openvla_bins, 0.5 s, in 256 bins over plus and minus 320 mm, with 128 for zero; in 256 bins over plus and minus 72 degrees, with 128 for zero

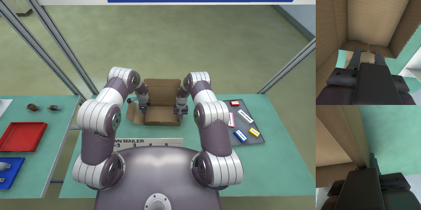R 155 109 938, 0 81 58, 100 2 -3, 13. L -95 33 925, -1 54 84, -2 84 -54, 42. Base. Head 0 58. Camera 888, 0 -53 -85

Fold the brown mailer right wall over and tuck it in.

128 130 131 128 128 127 28 128 128 128 128 128 128 120 128 128 128 128 128
